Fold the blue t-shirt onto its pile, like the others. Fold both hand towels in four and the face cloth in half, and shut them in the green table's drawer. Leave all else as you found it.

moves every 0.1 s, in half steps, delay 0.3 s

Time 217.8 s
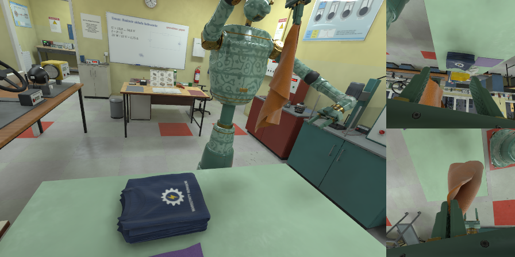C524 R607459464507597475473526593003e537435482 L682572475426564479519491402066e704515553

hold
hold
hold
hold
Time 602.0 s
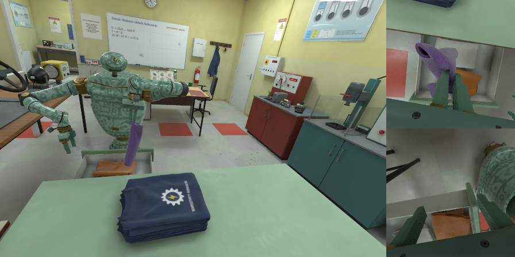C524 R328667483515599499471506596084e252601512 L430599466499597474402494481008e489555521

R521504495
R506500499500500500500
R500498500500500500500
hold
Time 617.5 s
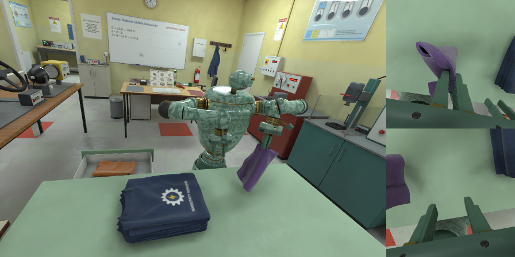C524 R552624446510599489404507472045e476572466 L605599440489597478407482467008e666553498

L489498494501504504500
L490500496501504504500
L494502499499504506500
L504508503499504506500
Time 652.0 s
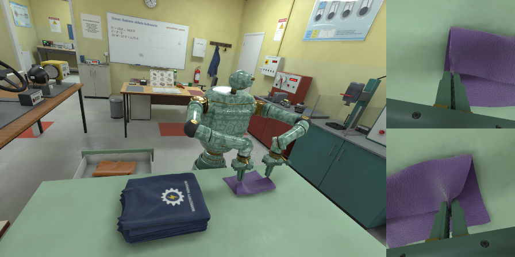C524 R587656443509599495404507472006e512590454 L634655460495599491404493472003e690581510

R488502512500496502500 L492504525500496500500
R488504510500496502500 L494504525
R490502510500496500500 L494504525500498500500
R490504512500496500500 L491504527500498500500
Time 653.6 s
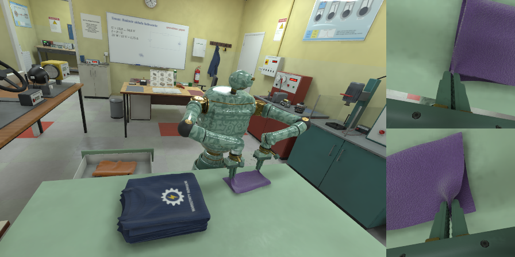C524 R578661452507600495409504460006e504592455 L627661481495600493407493463003e694585514

hold
R500502502
hold
hold
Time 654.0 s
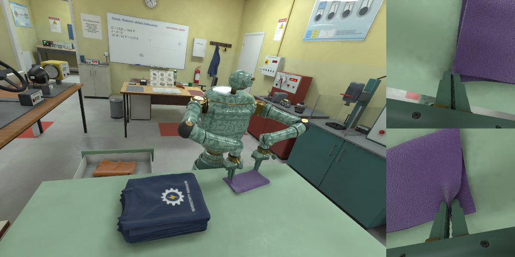C524 R577665453505600494409503460006e504593455 L627663484494600493408492463003e694587514

L499500506
L498500510
L498500512
L498500510
hold
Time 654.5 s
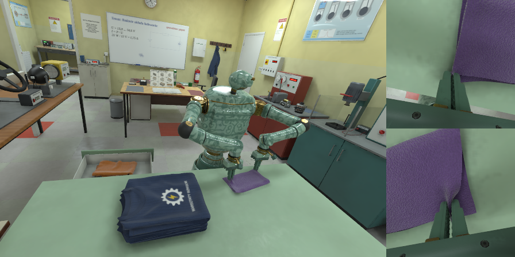C524 R577665454505600494409503460006e504593455 L626664484494600493408492463003e694587514

hold
L500500502
hold
R498500500498500500506 L500500502500500498507
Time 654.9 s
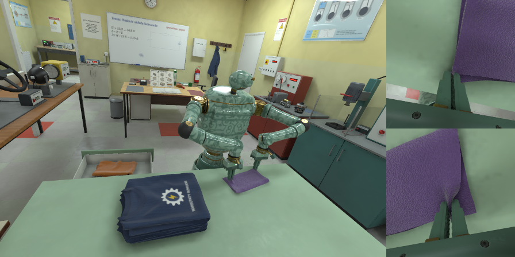C524 R577665454505600495409503460006e504593455 L626664486494600493408492463003e694588514

R494498497 L500498502
R490496496500500498522 L500496500500500500516
R487494494 L500494500
R487492494501500496506 L500490498500500500508
R489488494501500496500 L499482496
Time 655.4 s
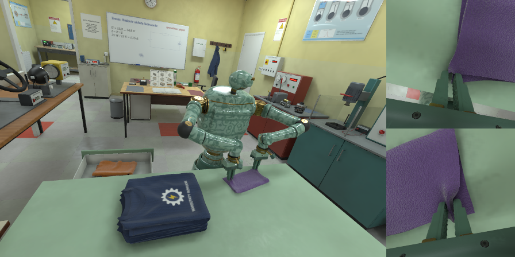C524 R576665453506600494409503460026e504593456 L626664486495600493407493463023e693588514

R490488496501500496506 L499476492500500502508
R493488495 L500474486
R495488495500500498503 L501478482500500502504
R495488495503500496500 L501486482500500502500
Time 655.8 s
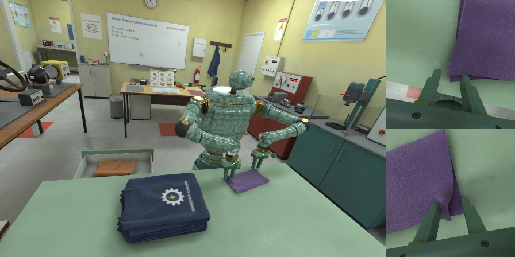C524 R574663452508600495409505460042e500593456 L626661485495600493407492463041e694586514

R496490497 L499492482
R499490496500500498500 L499498480500500502500
R499490496500500498500 L501502480
R499492496500500498500 L501504482500500502500
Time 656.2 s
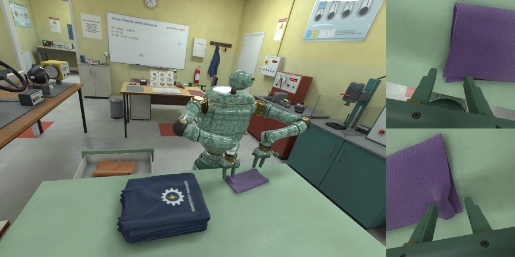C524 R573661451510599496409508460045e497592457 L626657482493599493408491463045e694584514

R500496498500500498500 L500504486
R500498500
hold
L500500502
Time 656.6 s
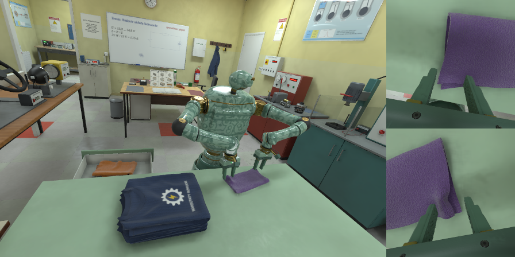C524 R573659450512599496409509460045e496591457 L626658477492599493408490463045e693585513

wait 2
R500502502 L500504502
R502506502500498500504 L497508504
R504512503 L497512506
R506516503500498502500 L499514506
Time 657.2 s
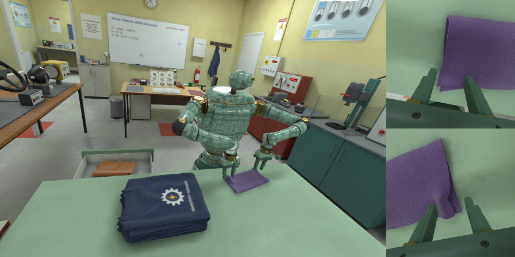C524 R573659450512599496409509460045e496591457 L626658477492599493408489463045e693585513

R506518503500498502500 L499516508
R506516503500498502504 L499518508
R505516505502498502500 L499518508
R506516503 L499516506
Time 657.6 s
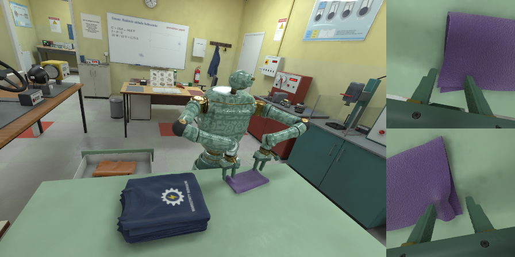C524 R573662450511599496409509459049e497592457 L626661478492599493408489463045e693587513

R504514503500498500500 L499512504
R502510502 L499510504
R500506502500498500500
L499504504500500500500
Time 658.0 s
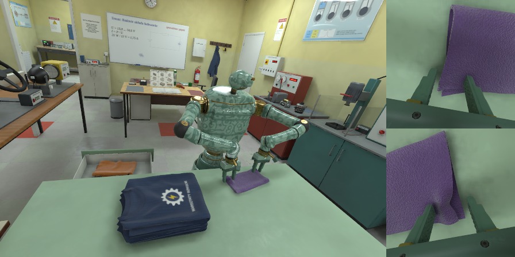C524 R575665451510599497410508458053e499594457 L626665479492599493408489463045e693589513

hold
R500504502
R500504502500500502496 L499506504500500500495
R502504502500500500500
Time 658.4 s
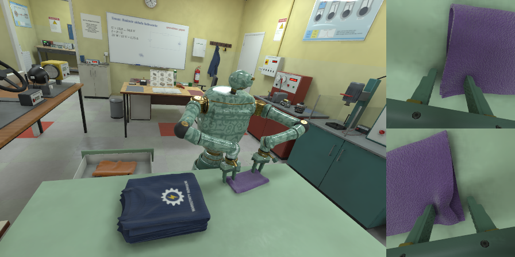C524 R575666451511599497410508457053e499595457 L626665479491599492408489463045e693590514

R504504503500500500494 L498504502502500502495
R505504505500500498500 L496504501502500502500
R503504505500500498490 L496504499500500502492
R503504505500500498490 L496504499499500504500
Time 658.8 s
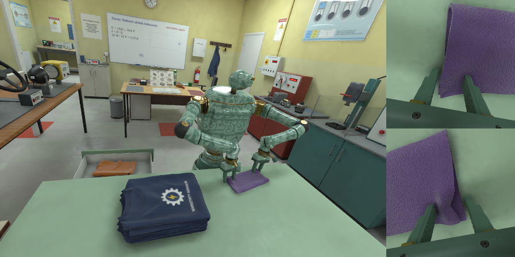C524 R575666451511599497410509457049e499595457 L626665479491599491408488463040e693590514

R504506503500500498496 L496504499500500502496
R504506503 L496506499500500502500
R504504503500500498493 L498506500500500502494
R504506503 L498504500500500502500
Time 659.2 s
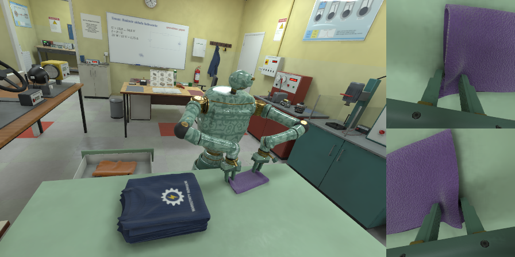C524 R576666451513599498410511457033e499595457 L625665479489599491408486463028e693590514

R504506503502500498494 L498506500500500502494
R504506503502500498500 L496506499e498498498
R504506503500500498493 L498506500502500502495
R504506503500500498500 L496506499502500502500
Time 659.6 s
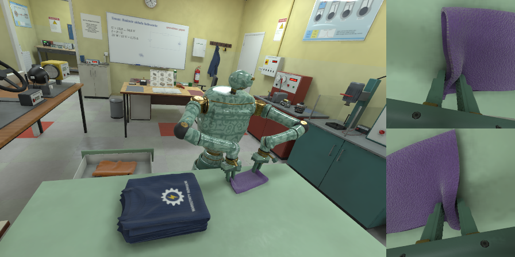C524 R577666452515599498411513457022e499596457 L624665479486599490408484463019e694591515

R504506503500500498493 L498506500500500502496
R503506505500500498500 L496506499500500502500
R503506505500500498495 L496506499500500502500
R505506505500500498495 L496506499500500502500
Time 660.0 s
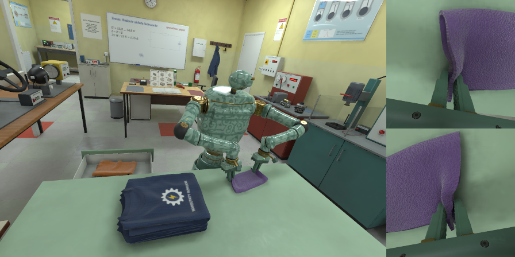C524 R578666452517599499411515457013e499597457 L623665478484598490409482463011e694591515

R506506503502500498495 L496506499500500502500
R504506503502500498495
hold
hold
